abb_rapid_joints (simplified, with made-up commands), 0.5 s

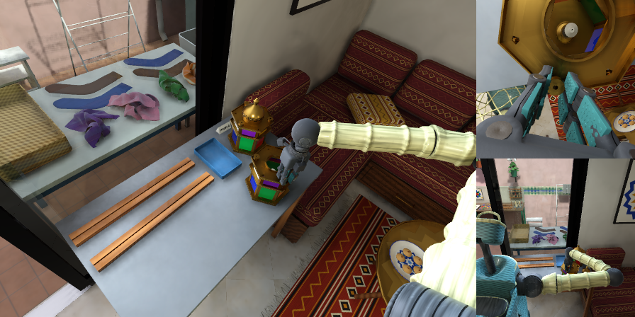R joints 142 85 25 125 -95 -77 58, 525 -483 192, 0 0 -100, -35 -94 0, 20. Torso joints 761. Base. Camera 278 83 948, 42 -48 -77, -63 -76 13
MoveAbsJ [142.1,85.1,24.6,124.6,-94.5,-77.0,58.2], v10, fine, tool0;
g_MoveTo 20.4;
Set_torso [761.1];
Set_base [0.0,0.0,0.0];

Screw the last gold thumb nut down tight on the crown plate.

MoveAbsJ [142.2,85.1,24.6,124.7,-94.5,-77.0,57.7], v10, fine, tool0;
g_MoveTo 38.1;
